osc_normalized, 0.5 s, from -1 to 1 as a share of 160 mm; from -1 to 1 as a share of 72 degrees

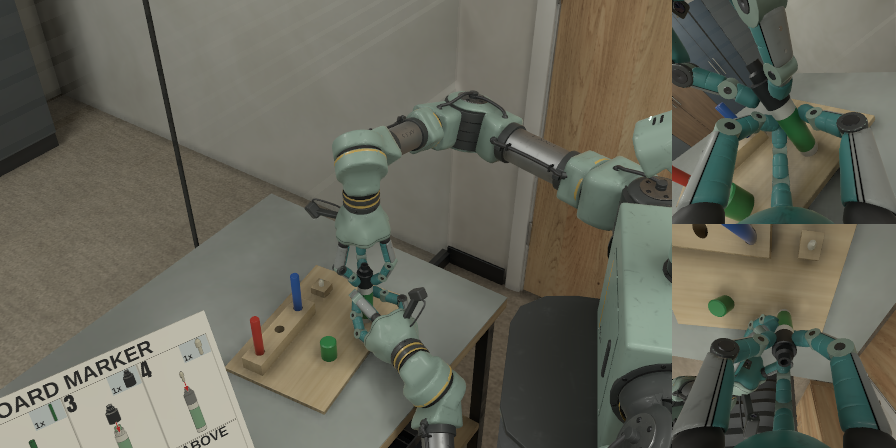R 481 -190 116, 0 0 -100, -64 -77 0, 22, tips 0 -18 146, 17 9 146, -17 9 146. L 484 -181 66, 66 -75 -3, -75 -66 0, 17, tips 0 26 146, 7 -10 141, -6 -10 141. Base. Camera 230 768 995, 23 -76 -61, -97 -26 -5

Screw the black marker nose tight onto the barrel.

[0.000, 0.000, 0.000, 0.004, -0.005, -0.132, 0.64, 0.000, -0.107, 0.044, 0.132, 0.069, 0.070, -0.132, 0.080, 0.069, 0.000, 0.000, 0.000, 0.000, 0.000, 0.000, 0.97, 0.000, 0.000, 0.000, 0.000, 0.000, 0.000, 0.000, 0.000, 0.000, 0.000, 0.000, 0.000]
